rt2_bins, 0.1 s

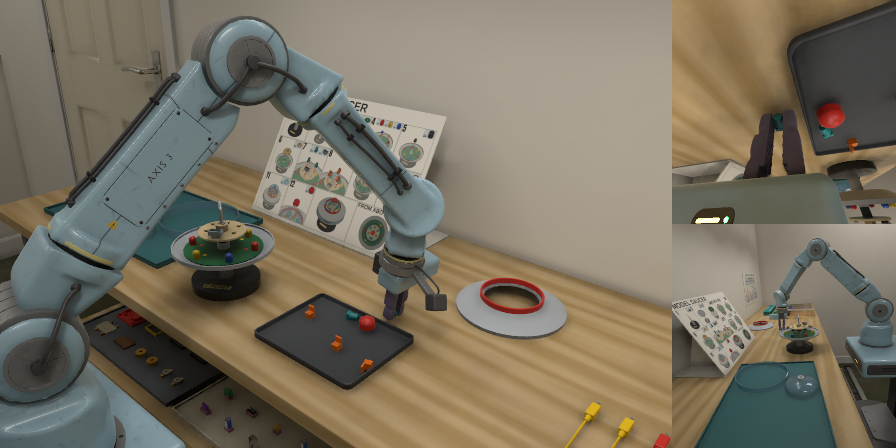R 548 -158 22, 1 17 -99, -100 8 0, 11. Base. Camera -133 -666 552, 67 62 -41, 68 -74 0

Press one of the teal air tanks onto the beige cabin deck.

0 129 130 133 126 128 130 255 128 128 128
